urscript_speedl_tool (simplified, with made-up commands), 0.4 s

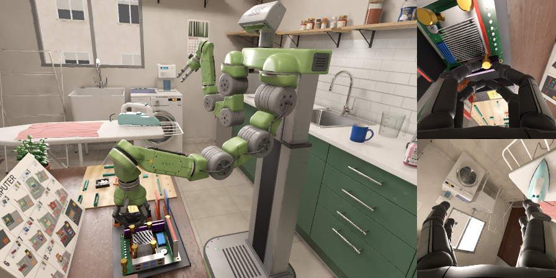R -128 150 1649, -45 62 64, -54 39 -75, 126, tips 18 -74 147, 18 74 147, -18 74 147, -18 -74 147. L -225 536 676, -4 98 17, -100 -3 -5, 17, tips 19 17 146, 18 -16 147, -18 -8 143, -18 8 143. Base. Camera 1381, 1 34 94, 100 -4 0

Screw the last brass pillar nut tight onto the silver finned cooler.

right: speedl(in_tool([0.000, 0.000, 0.000, 0.00, 0.00, 0.00]), a=5)
right: rq_move(0)
right: set_thumb([0.000, 0.000, 0.000])
right: set_index([0.000, 0.000, 0.000])
right: set_middle([0.000, 0.000, 0.000])
right: set_ring([0.000, 0.000, 0.000])
left: speedl(in_tool([0.015, 0.030, 0.000, -0.36, 0.07, -2.05]), a=5)
left: rq_move(212)
left: set_thumb([0.000, 0.000, 0.000])
left: set_index([0.000, -0.005, 0.000])
left: set_middle([0.000, -0.017, 0.005])
left: set_ring([0.000, 0.017, 0.006])
set_base([0.000, 0.000, 0.000])
